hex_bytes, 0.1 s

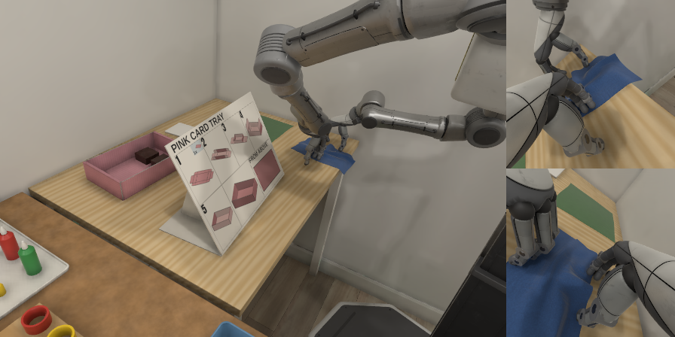R 357 614 1168, -1 100 1, -73 -1 69, 61, tips 12 12 134, 25 90 135, 6 89 135, -11 84 131. L 263 611 1045, -5 100 -6, -61 -8 -79, 54, tips 13 -15 134, 25 -86 136, 7 -86 135, -12 -87 131. Base. Camera 630, 4 54 84, 100 -7 0

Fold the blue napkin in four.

80E7DE80080B7FD7EF6998098158027FF7F08008008008008007F480082980E8038008008007A6800800800800800800800800800800800800800800800
